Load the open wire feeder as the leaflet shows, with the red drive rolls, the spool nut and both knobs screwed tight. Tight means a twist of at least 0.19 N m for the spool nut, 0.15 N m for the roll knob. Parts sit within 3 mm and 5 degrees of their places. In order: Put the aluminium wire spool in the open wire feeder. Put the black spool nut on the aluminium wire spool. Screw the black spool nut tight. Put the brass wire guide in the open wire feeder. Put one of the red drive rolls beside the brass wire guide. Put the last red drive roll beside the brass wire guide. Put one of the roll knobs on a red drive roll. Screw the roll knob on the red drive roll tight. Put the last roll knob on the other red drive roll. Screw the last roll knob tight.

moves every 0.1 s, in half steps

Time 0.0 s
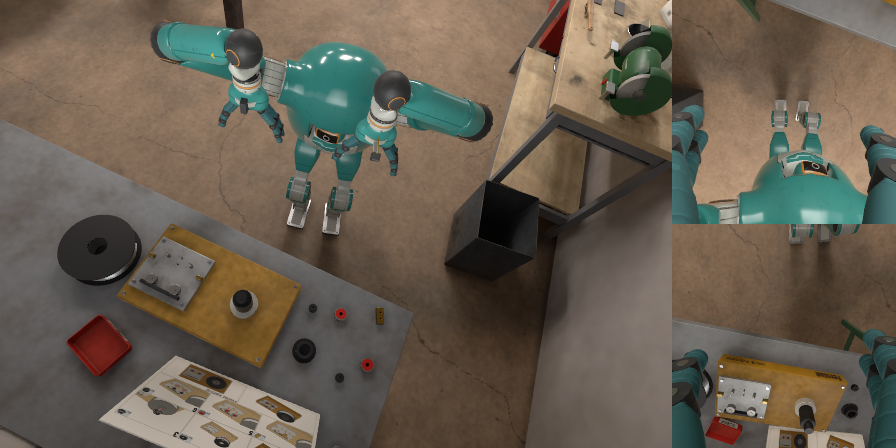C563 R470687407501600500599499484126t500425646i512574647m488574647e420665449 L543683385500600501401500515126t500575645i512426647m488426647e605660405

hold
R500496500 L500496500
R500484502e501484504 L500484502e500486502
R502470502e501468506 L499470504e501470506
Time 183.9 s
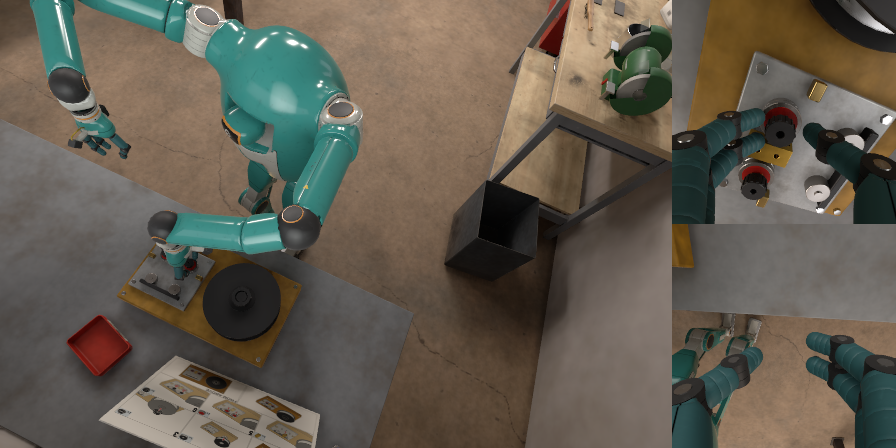C563 R375722406500600500405500531036t500473646i512526647m488526647e356652476 L432751337500600500503500400032t500525646i512476647m488476646e502668331

L502500500500392500500e497486504
L502500502500390500500
L502500502502392502500
L502502500502392502500
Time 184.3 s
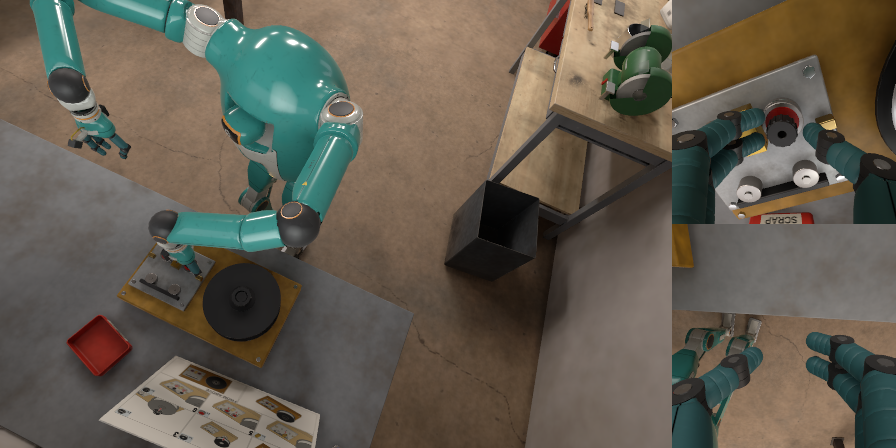C563 R375722406500600500405500531036t500473646i512526647m488526647e356652476 L432751337500600500576500435032t500525646i512476647m488476646e502666332

L500500498500416500500
L500498500500460500500
hold
hold
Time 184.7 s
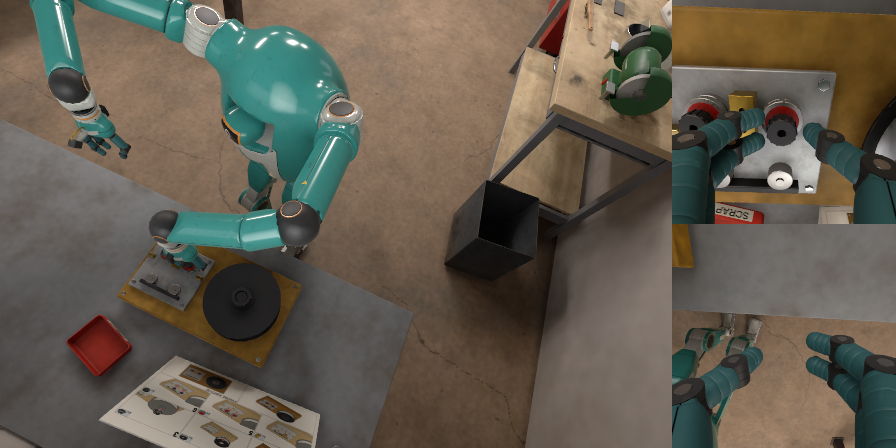C563 R375722406500600500405500531036t500473646i512526647m488526647e356652476 L432751337500600500591500458032t500525646i512476647m488476646e501665332

hold
Lt500494500i500506500m500505500
hold
Lt500494500i500506500
Lt500494500i500506500m500505500
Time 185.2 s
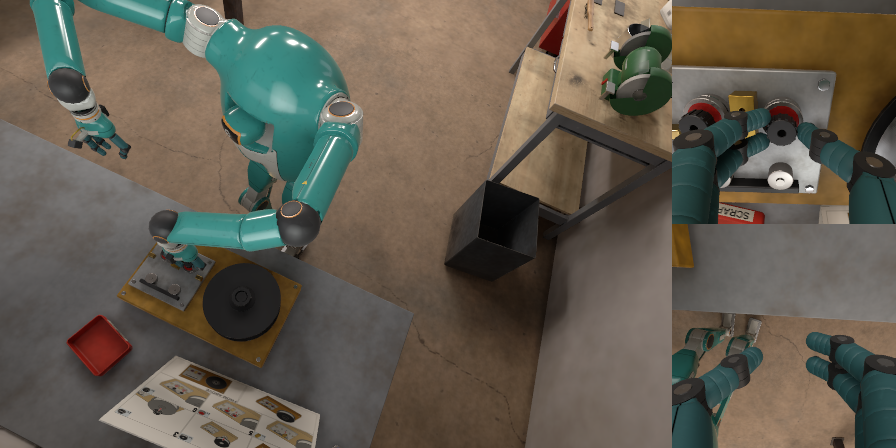C563 R375722406500600500405500531036t500473646i512526647m488526647e356652476 L432750337500600500591500458021t500519646i512481647m488481646e502665332

Lt500494499i500501499m500505500
Lt500499499m500505500
Lt500497499i500503499m500501500
Lt500488495i500511497m500507497
Lt500481492i500516495m500512495
Lt500481492i500516495m500512495
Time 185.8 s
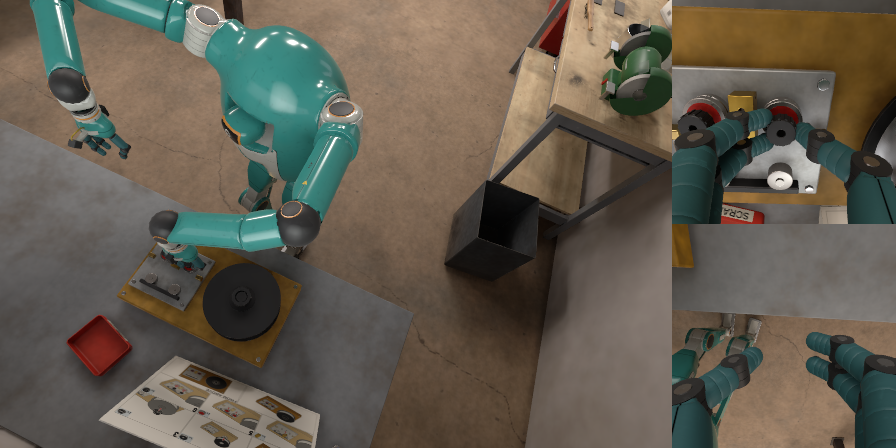C563 R375722406500600500405500531036t500473646i512526647m488526647e356652476 L432751337500600500591500458016t500516645i512482647m488485646e502665332

L498500500500524500500t500481492
L498500500500568500500i500516494m500512495
L498500500500598500500t500481491
L498500500498610498500t500480491i500517493m500513495e500504500
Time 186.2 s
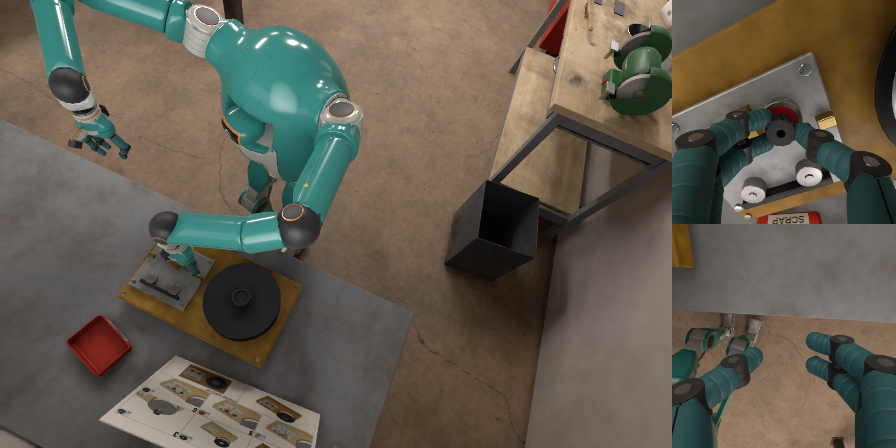C563 R375722406500600500405500531036t500473646i512526647m488526647e356652476 L432751337500600500556500417015t500516645i512482647m488485646e502667331

L498500500498610500500t500478490i500519493m500514495
L500500500498610500500t500476488i500521491m500516493
L500500500498608500500
L500500500498608498500
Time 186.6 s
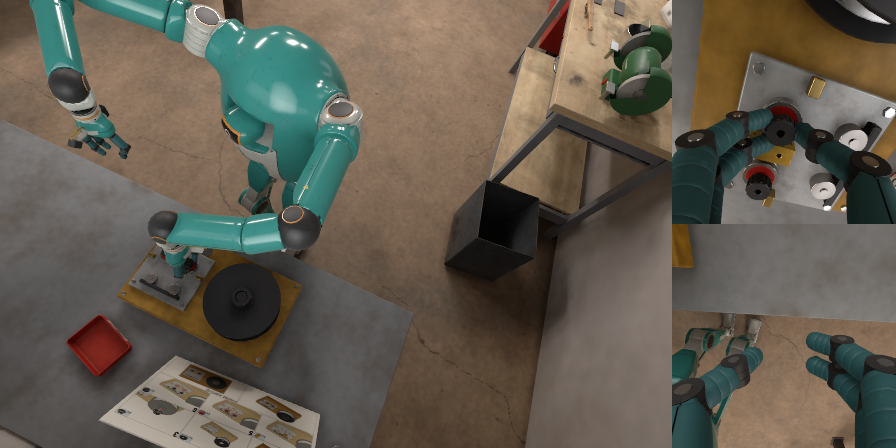C563 R375722406500600500405500531036t500473646i512526647m488526647e356652476 L432751337500600500486500401015t500516645i512483647m488485646e502668331

L500500498498610498500
L502500498498610500500e502502500
L502500498498608500500
L502500498498608500500
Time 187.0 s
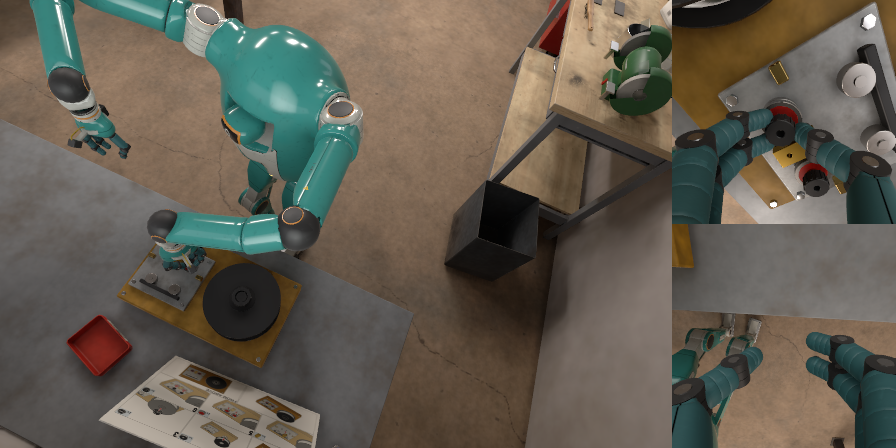C563 R375722406500600500405500531036t500473646i512526647m488526647e356651477 L431751338500600500412500453015t500516645i512483647m488485646e502670331

L503500496498610500500
L503500496498610498500
L501500496498608498500
L501500494498608500500
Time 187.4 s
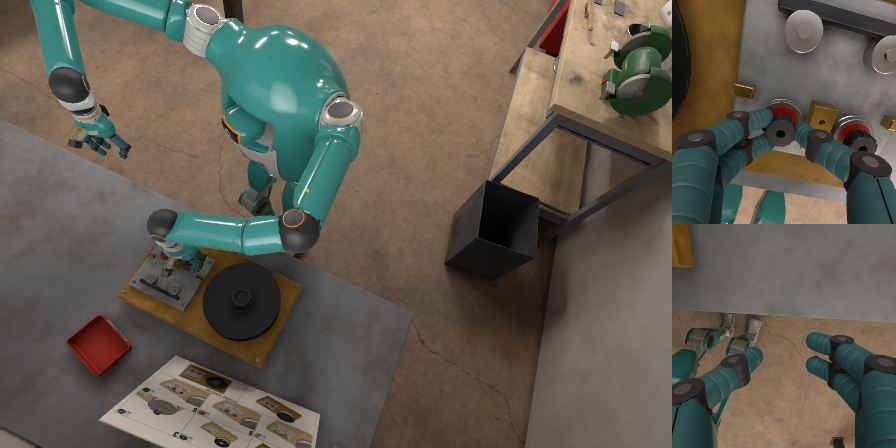C563 R375722406500600500405500531036t500473646i512526647m488526647e356651476 L431751338501600500406501533015t500516645i512483647m488485646e502672331

L501500494500610502500
L501500494500608500500e502498498
L501500494498608500500
L499500494498610500500
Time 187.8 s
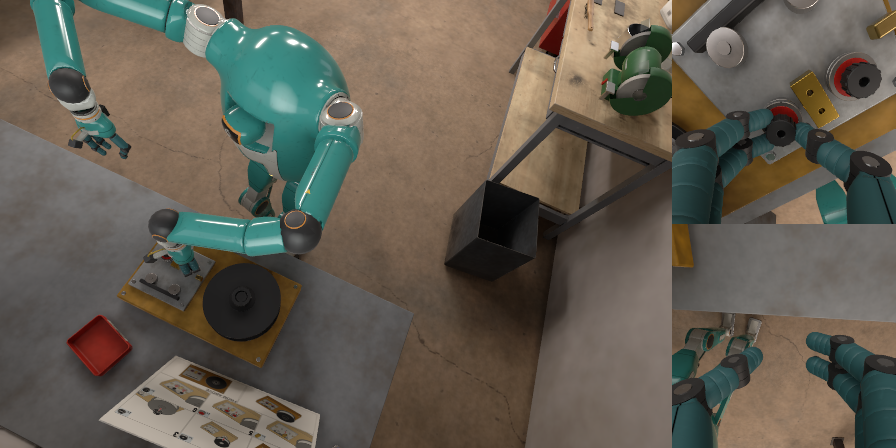C563 R375722406500600500405500531036t500473646i512526647m488526647e356652476 L432751339500600500461500592015t500516645i512483646m488485646e503672331

L499498494498608500500
L499500494498608502500
L499500494500608502500
L497498495500610500500
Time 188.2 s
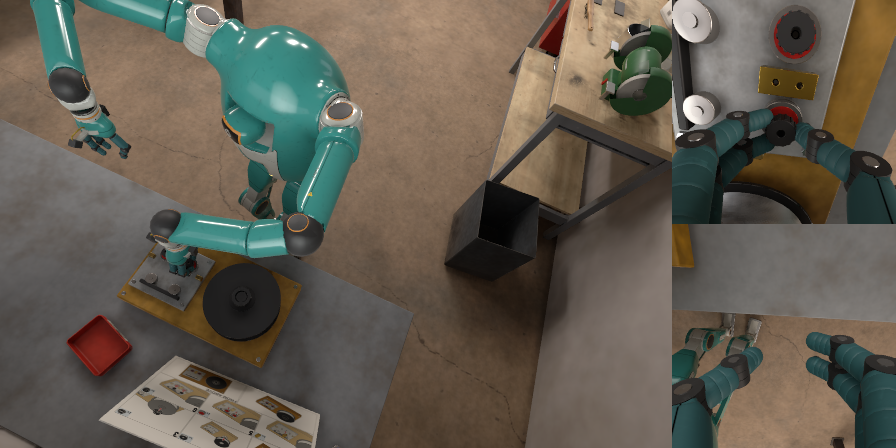C563 R375722406500600500405500531036t500473646i512526647m488526647e356651476 L433751338500600500542500591015t500516645i512483646m488485645e504674330

L497500495498610500500
L497500495498608500500e498496500
L497498495498610500500
L496498497500610500500
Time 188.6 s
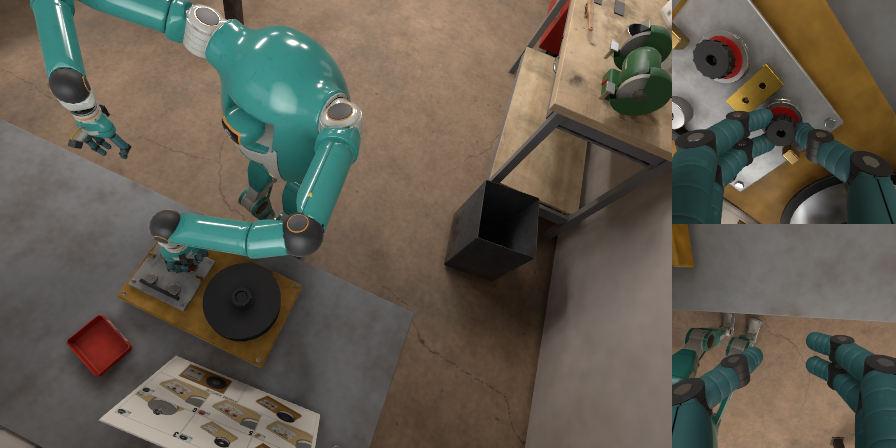C563 R375722406500600500405500531036t500473646i512526647m488526647e356652476 L433751338500600500596500530015t500516645i512483646m488485645e504674330

L496500497500584500500
L498500500500540500500
L498498500
hold
hold
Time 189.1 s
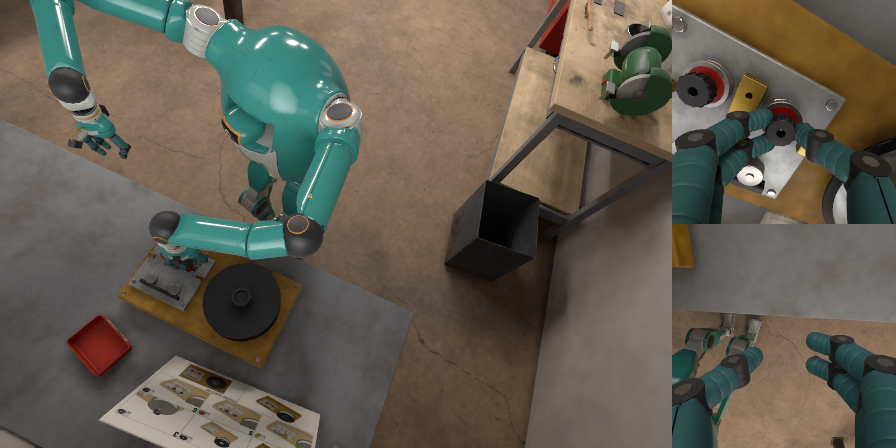C563 R375722406500600500405500531036t500473646i512526647m488526647e356652476 L433751337500600500600500502015t500516645i512483646m488485645e504675330

Lt500487495i500511496m500508497
Lt500499500i500501500m500501500
Lt500501500i500499500m500499500
Lt500502500i500497500m500497500
Lt500503499i500496499m500496499
Lt500506499i500494500m500493500
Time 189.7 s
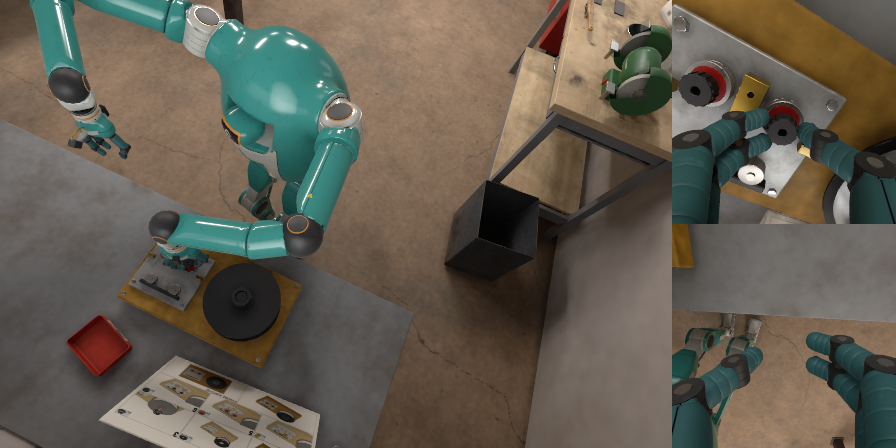C563 R375722406500600500405500531036t500473646i512526647m488526647e356652476 L432751337500600500600500502023t500520646i512479646m488482645e504675330

Lt500506499i500496500
Lt500504500m500496501
hold
hold
L500502500500476500500
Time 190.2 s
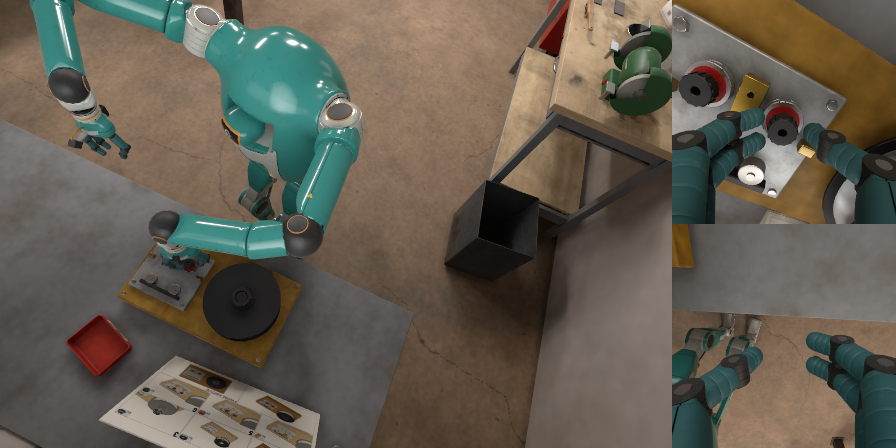C563 R375722406500600500405500531036t500473646i512526647m488526647e356652476 L432751337500600500600500502032t500525645i512476647m488477646e504675330

L500500502500432500500
L500500502500400502500
L500500502500392502500e500492502
L500500500502390500500
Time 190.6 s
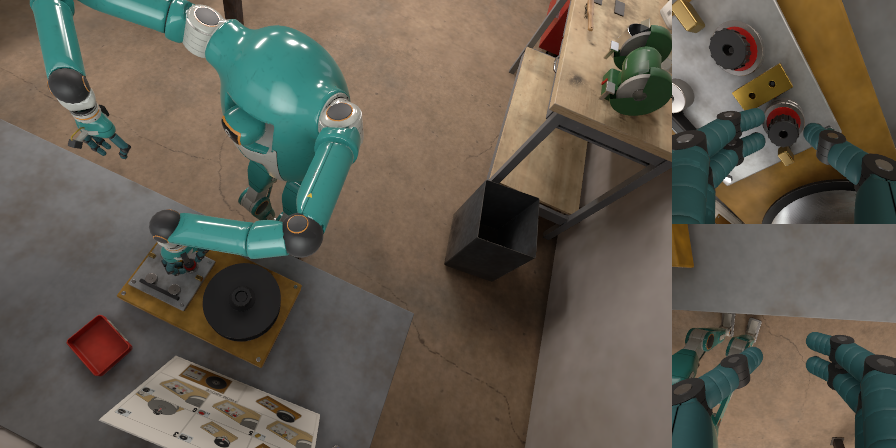C563 R375722406500600500405500531036t500473646i512526647m488526647e356652476 L432751338500600499578500563032t500525645i512476647m488477646e504674330

L498498500502392500500
L498502502502392500500
L498500502500392500500
L498498500500390500500e498490502
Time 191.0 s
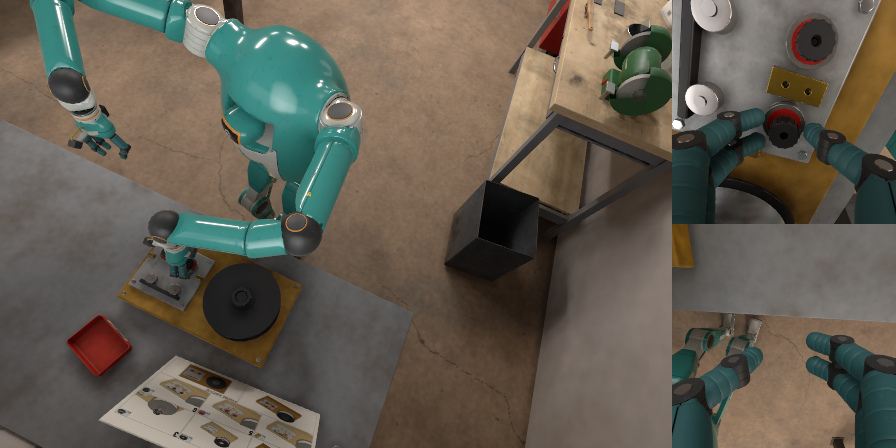C563 R375722406500600500405500531036t500473646i512526647m488526647e356652476 L432751338500600500507500600032t500525645i512476647m488477646e503674330

L498500500500390502500
L500500500500390502500
L500500500502390500500
L498500498502390500500
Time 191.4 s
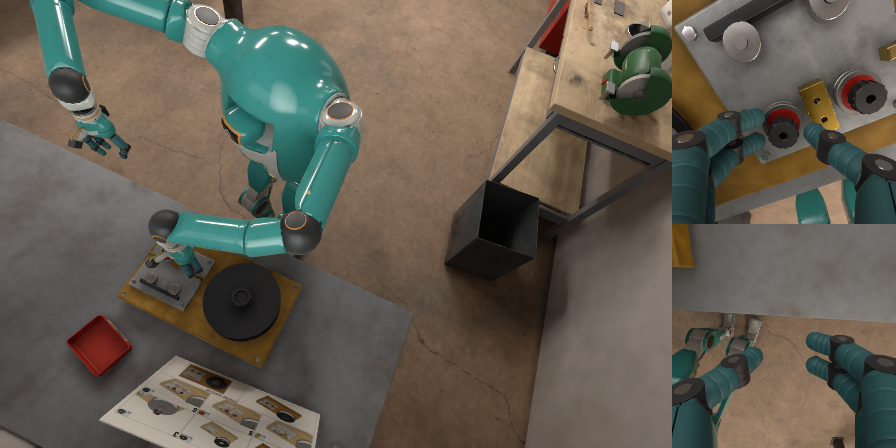C563 R375722406500600500405500531036t500473646i512526647m488526647e356652476 L432751338500600500430500571032t500525645i512476647m488477646e503672331

L498500500500392500500e496490501
L500500500500392500500
L500500500500390500500
L500500498500390502500
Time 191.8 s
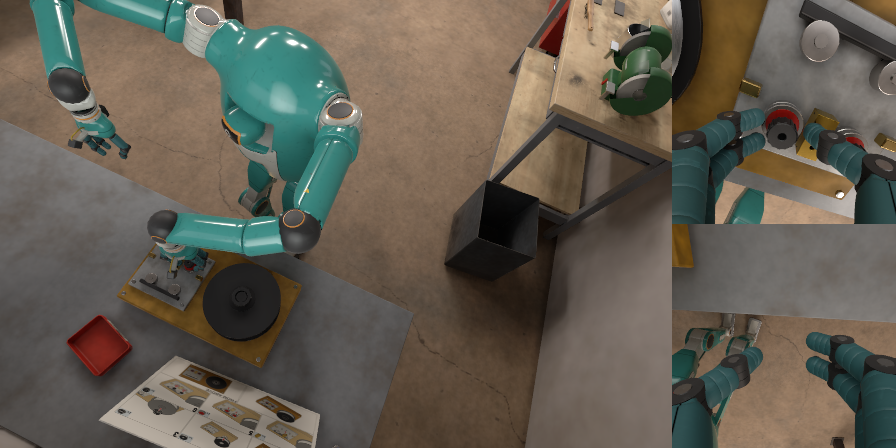C563 R375722406500600500405500531036t500473646i512526647m488526647e356652476 L432751337500600500400500496032t500525645i512476647m488477646e502671331

L500500498502392502500
L500500498502390500500e497490504
L500500498500390500500
L500500500500392500500
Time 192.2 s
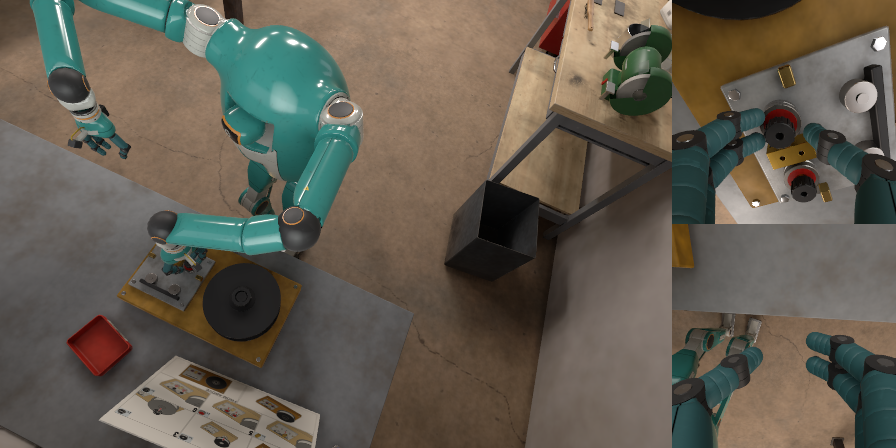C563 R375722406500600500405500531036t500473646i512526647m488526647e356651476 L432751337500600499436499423032t500525645i512476647m488477646e502669331

L502502500502392500500
L502498498502390502500
L502498498500392500500e500486502
L502500500500392500500
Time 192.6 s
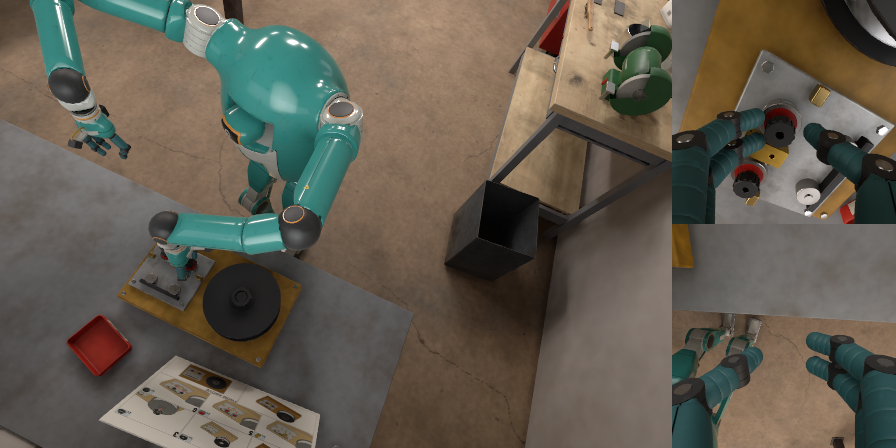C563 R375722406500600500405500531036t500473646i512526647m488526647e356651476 L432751337500600500513500401032t500525645i512476647m488477646e502668331

L502500502502392500500
L502500502502390500500
L500500500500390502500
L500500500500416502500
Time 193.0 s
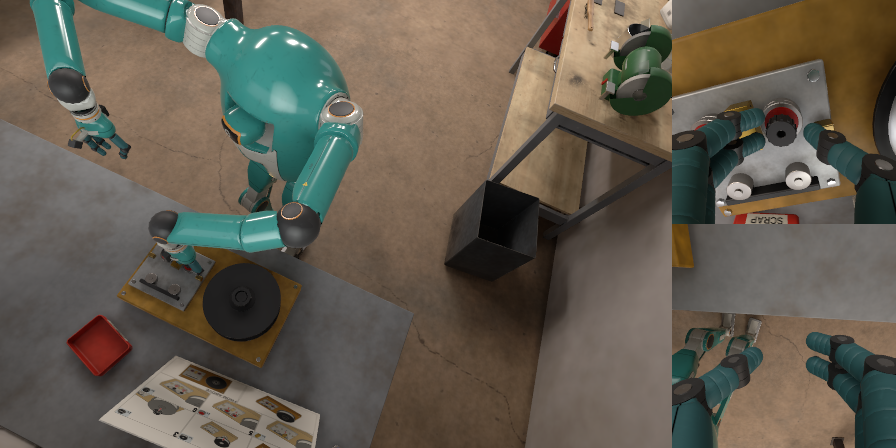C563 R375722406500600500405500531036t500473646i512526647m488526647e356651476 L432751337500600500582500443032t500525645i512476647m488477646e502666332

L502500500500460500500
L500500500
hold
L500500500500500500500
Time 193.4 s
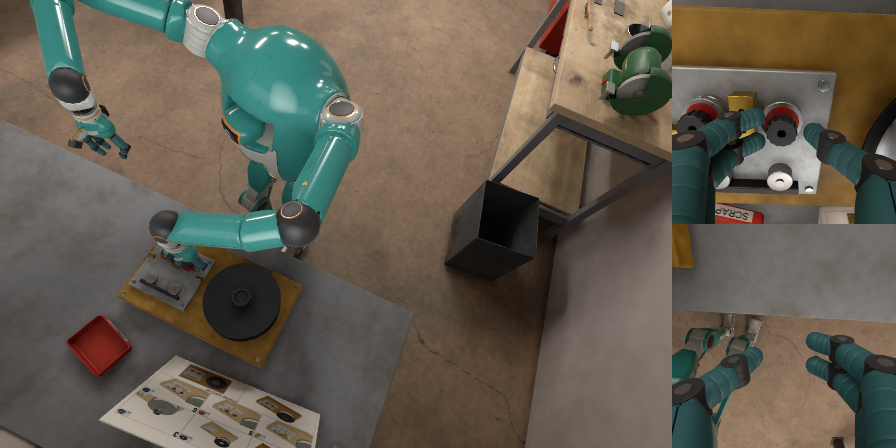C563 R375722406500600500405500531036t500473646i512526647m488526647e356651476 L432751337500600499591500459032t500525645i512476647m488477646e502666332

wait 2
Lt500495500i500505500m500504500
hold
Lt500495500i500505500m500505500
Lt500495500i500505500m500504500
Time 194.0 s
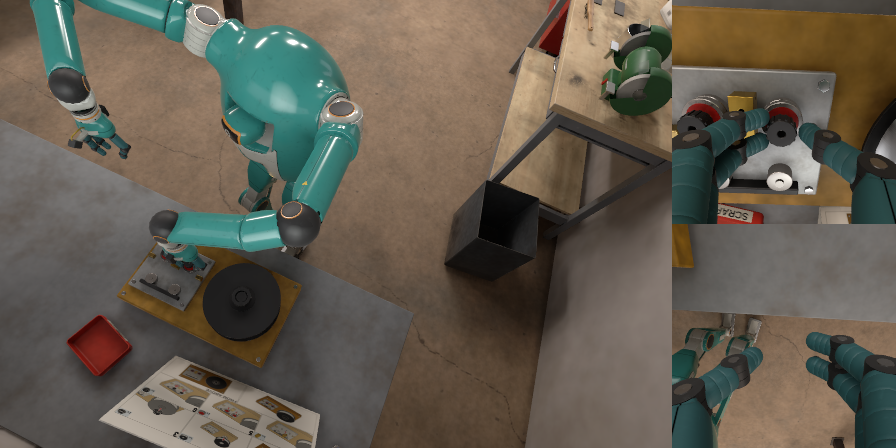C563 R375722406500600500405500531036t500473646i512526647m488526647e356651476 L432751337500600499591500459023t500521645i512480647m488480646e502666332

Lt500495500i500505500m500504500
Lt500495500i500501500m500505500
Lt500499500i500501500m500501500
Lt500491496i500508497m500506498
Lt500484492i500515494m500512495
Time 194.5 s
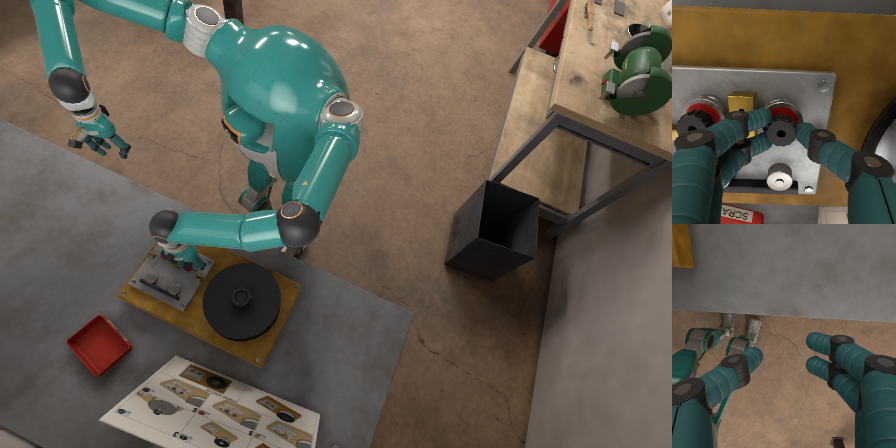C563 R375722406500600500405500531036t500473646i512526647m488526647e356651476 L432751337500600499591500459017t500517645i512482647m488483647e502666332

Lt500483492i500515494m500513495
L500500500500524500500i500515495
L498498500500568500500e500500500
L498500500500600500500
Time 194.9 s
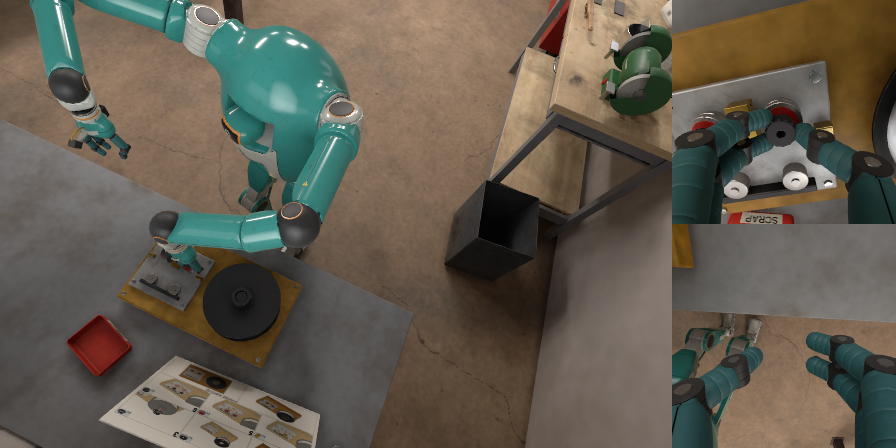C563 R375722406500600500405500531036t500473646i512526647m488526647e356652476 L432751337500600500579500438016t500516645i512483647m488485646e502666332

L498500500498608498500
L500498500498608498500t500482492i500516494m500513495
L500500500500610500500t500480491i500518493m500515494
L500500500500610500500t500484494i500515495m500511496
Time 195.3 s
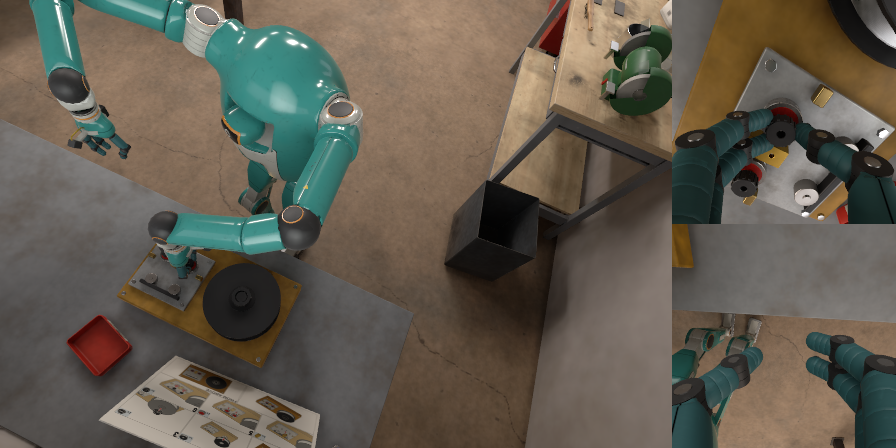C563 R375722406500600500405500531036t500473646i512526647m488526647e356652476 L432751337500600500497500400015t500516645i512483647m488485646e502668331

L500500500498608500500t500482492i500516494m500513495
L500500500498610500500t500480490i500518493m500515494e498502500
L500500500498610498500t500477489i500520492m500517493
L502500498498608500500
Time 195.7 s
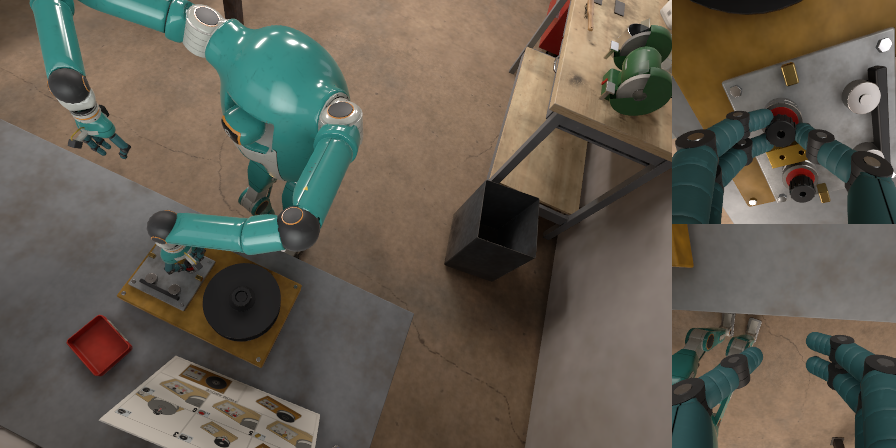C563 R375722406500600500405500531036t500473646i512526647m488526647e356652476 L431751338500600500424500435015t500516645i512483647m488485646e502670331

L502500498498610500500
L502500498498610500500
L502500498498610500500
L503500496498610500500
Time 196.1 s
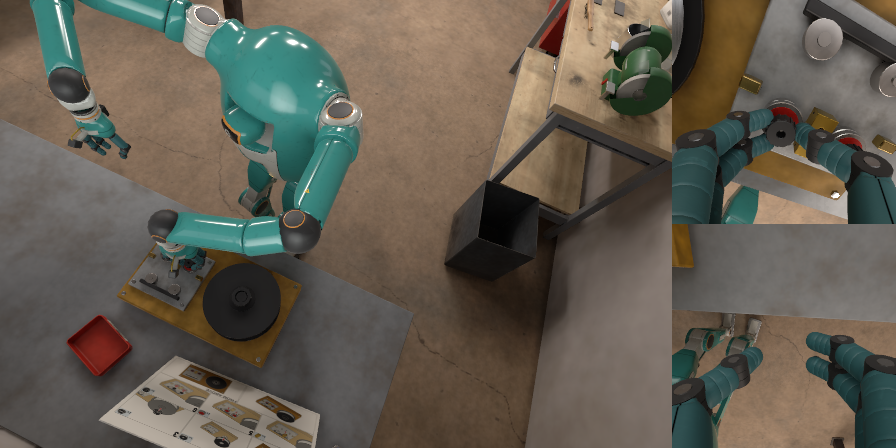C563 R375722406500600500405500531036t500473646i512526647m488526647e356652476 L431751338500600500401500513015t500516645i512483647m488485646e502672331

L503500496498610500500e500500500
L501500496498608500500
L501500496498608500500
L501500496498610500500
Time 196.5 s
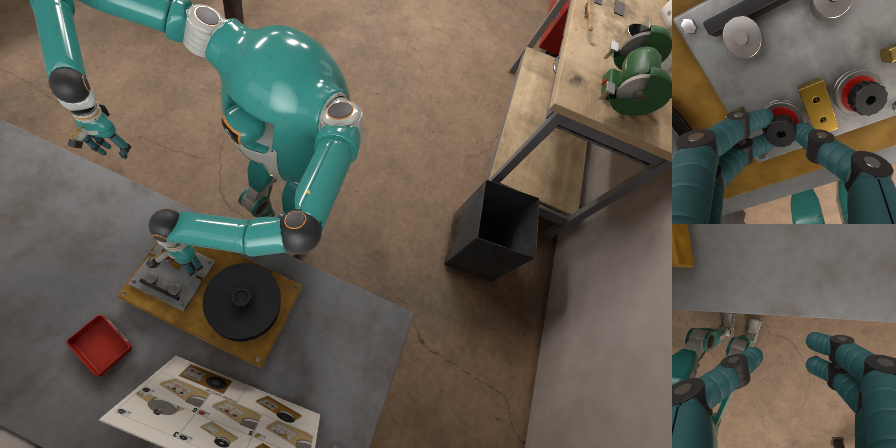C563 R375722406500600500405500531036t500473646i512526647m488526647e356652476 L432751338500600500443500582015t500516645i512483647m488485646e503672331

L501500496500608500500
L501500496500610500500
L501498496498610500500
L499498496498608500500e500498500
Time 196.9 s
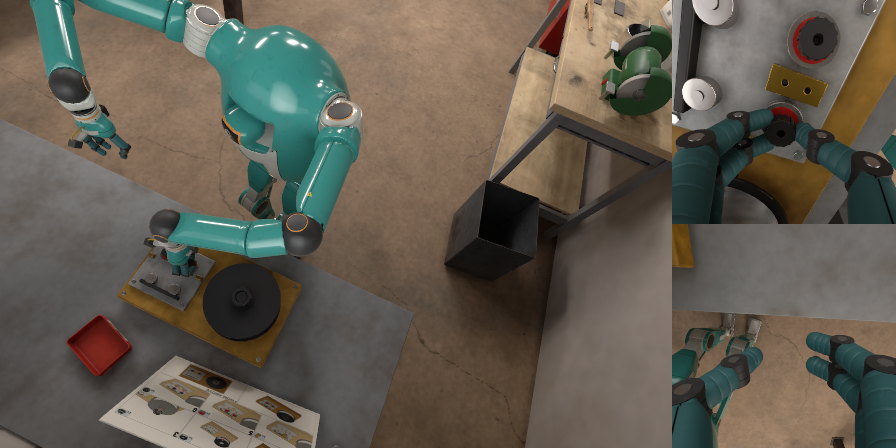C563 R375722406500600500405500531036t500473646i512526647m488526647e356652476 L432751338500600500513500599015t500516645i512483647m488485646e504674330

L499500496500608500500
L499500496500610500500
L499498496498610500500
L498500498498610500500
